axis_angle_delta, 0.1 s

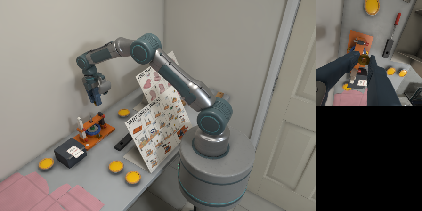R 669 -124 224, -13 4 -99, -93 35 14, 26. Base. Camera -8 939 1119, 24 -76 -60, -96 -30 0

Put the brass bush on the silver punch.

position: 2.4 3.5 -2.6; rotation: 0.04 0.15 0.99 0.5; gripper: 0.0
